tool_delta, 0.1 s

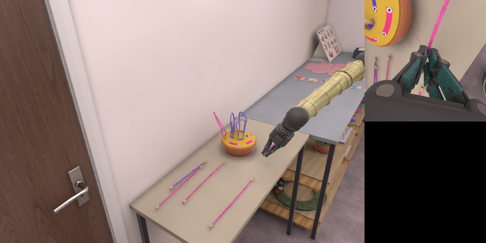R 340 763 1070, -36 88 30, 69 47 -55, 7. Base. Camera 847, -4 48 88, 100 8 0

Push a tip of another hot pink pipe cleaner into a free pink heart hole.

R498495489515500500493 B500500500
